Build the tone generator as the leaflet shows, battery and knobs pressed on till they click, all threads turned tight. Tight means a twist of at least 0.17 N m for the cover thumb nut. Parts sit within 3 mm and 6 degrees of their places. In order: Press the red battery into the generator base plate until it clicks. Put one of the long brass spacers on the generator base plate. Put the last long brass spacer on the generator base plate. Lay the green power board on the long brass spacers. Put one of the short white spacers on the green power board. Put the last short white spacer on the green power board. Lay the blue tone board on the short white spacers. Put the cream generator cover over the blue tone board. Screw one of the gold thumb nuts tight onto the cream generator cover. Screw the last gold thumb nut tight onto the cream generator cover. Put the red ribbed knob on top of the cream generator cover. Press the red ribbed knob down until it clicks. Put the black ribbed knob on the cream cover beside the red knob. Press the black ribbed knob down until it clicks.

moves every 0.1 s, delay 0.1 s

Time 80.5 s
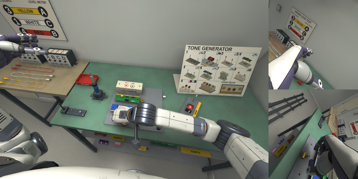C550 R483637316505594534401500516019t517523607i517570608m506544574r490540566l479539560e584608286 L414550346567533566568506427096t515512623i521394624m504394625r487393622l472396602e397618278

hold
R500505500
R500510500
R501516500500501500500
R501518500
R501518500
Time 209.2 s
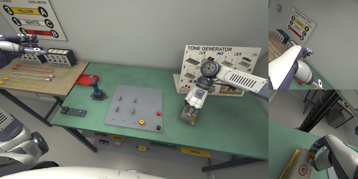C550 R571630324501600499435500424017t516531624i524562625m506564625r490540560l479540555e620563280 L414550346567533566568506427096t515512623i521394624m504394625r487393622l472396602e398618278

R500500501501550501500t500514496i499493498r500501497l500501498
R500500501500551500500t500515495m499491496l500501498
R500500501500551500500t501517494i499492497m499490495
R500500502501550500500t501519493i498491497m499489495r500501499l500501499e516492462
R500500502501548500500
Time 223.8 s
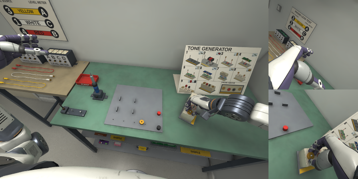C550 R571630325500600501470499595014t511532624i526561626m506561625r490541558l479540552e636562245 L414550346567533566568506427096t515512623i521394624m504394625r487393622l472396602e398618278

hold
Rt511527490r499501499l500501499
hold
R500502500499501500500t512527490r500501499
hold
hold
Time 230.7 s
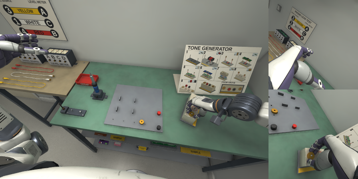C550 R572630321500600500449500586021t515528624i524564626m506564625r490540566l479539560e637559241 L414550346567533566568506427096t515512623i521394624m504394625r487393622l472396602e398618278

Rt500507499i499496499m500499499l500500499
Rt501517496i499491498m500496498r500501498l500500498
Rt502520495i499490497m500494497r500500497l501500497
R500502500t502518495r500500497
R500503501500501500500i498489497m499492497r500500497l501501497
R500503500500506500500t503518494r500500497
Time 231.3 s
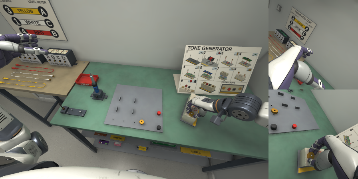C550 R572630321500600500449500586017t515531624i524563626m507563625r490540563l479539557e637559241 L414550346567533566568506427096t515512623i521394624m504394625r487393622l472396602e397618278

R500502500500511500500t503521492i498488496m499491496r500500497l500500498
R500502500500514500500t504524491i498487495m500490496r500500497l500500498
R500502500500515500500t505525491l500500498
R500502500500515500500r500501497l500501498
R500502501500514500500l500501498
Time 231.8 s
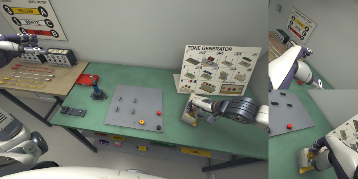C550 R572630321500600500465500594016t513531624i525562625m506562624r490540559l479540553e637560242 L414550346567533566568506427096t515512623i521394624m504394625r487393622l472396602e398618279

R500502501500509500500
hold
Rt508525491m499489495r499501499l500501499
hold
hold
R501502501500506500500t509529488i496486495m500487494r500501500
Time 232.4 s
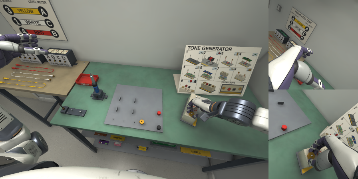C550 R571630321500600500478500597015t513531624i525561625m506562624r490542556l478541551e637561243 L414550346567533566568506427096t515512623i521394624m504394625r487393622l472396602e398618279

R501502501500512500500t509531487i496485494
R501502501500515500500m500486494
R501502501500515500500
R502502501500510499500t511531487
hold
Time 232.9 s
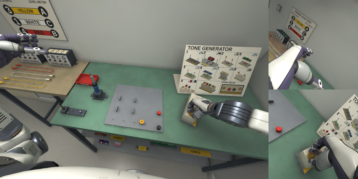C550 R571630321500600500495500600015t511532624i524560625m506562625r490543556l478541551e636563245 L414550346567533566568506427096t515512623i521394624m504394625r487393622l472396602e398618279

hold
R502502501500507500500
R502502500500513500500t513531487m499485493
R502502500500515500500
R503502501499515500500
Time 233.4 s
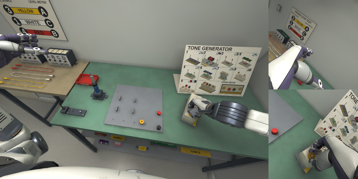C550 R571630321500600501506499600015t511532624i524560625m506563625r490543556l478541551e636564247 L414550346567533566568506427096t515512623i521394624m504394625r487393622l472396602e398618279

R503502501499510500500t515531487i497486495
R503501500500505500500
hold
hold
hold
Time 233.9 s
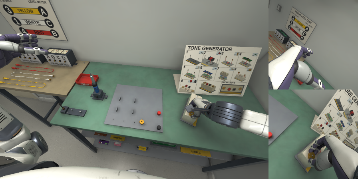C550 R571630321500600501518500598015t512532624i525560625m505563625r490543556l478541551e635566250 L414550346567533566568506427096t515512623i521394624m504394625r487393622l472396602e398618278

hold
Rt514531486i496485494
hold
hold
hold
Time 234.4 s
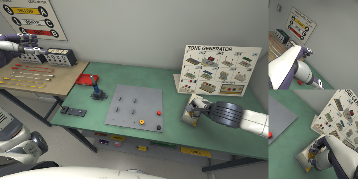C550 R571630321500600501518500598015t513532624i524561625m505563625r490543556l478541551e635566250 L414550346567533566568506427096t515512623i521394624m504394625r487393622l472396602e398618278

R501502500500507500500
R501502500500513500500e496503512
R501502500499516500500
R502502499499515500500t506528487m500483492
R500501498499509500500t493514493i499489496m500488495
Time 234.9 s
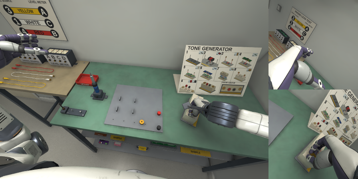C550 R572631322500600501532499595000t527547619i522555623m505559623r490543556l478541551e634567253 L414550346567533566568506427096t515512623i521394624m504394625r487393622l472396602e398618278

R499500498500504500500m500493497
Rt493513494i499488496m500493497
Rt494514494i499487495m500492497
Ri498486495m500492496
Rt494515493m500491496
R499500498t495515493
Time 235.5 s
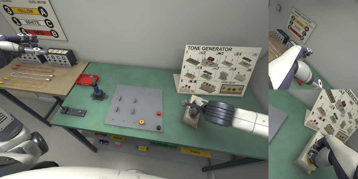C550 R572631321500600501540499592000t525549619i523556624m506553622r490543556l478541551e633568255 L414550346567533566568506427096t515512623i521394624m504394625r487393622l472396602e398618278

R499496498t494505498i500492497m499499499r500500502l500499501
R499490498t492486504i502505500m500511502r500499504l501498505
R499482499t491473505i502514500m501519503r500499506l501497506
R499480500t493474504i501514500m500518503r500499504l501499506
R499487500m500510501
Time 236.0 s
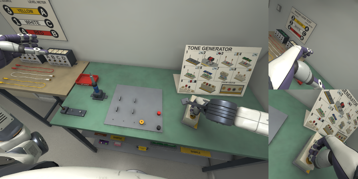C550 R572627321500600500540500592010t518537623i523562625m507562624r490542560l479539555e633567255 L414550346567533566568506427096t515512623i521394624m504394625r487393622l472396602e398618278

R500496500r500500502l500500503
hold
Rr500500502l500500501
Rr500500502
hold
Rr500499501
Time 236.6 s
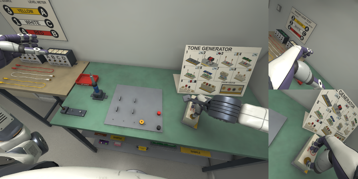C550 R572623321500600500540500592036t515521624i524572625m506572625r490541565l478539560e633565255 L414550346567533566568506427096t515512623i521394624m504394625r487393622l472396602e398618278

R500502497
R500505492
R501507490
R501506493
R500507498
R500509500
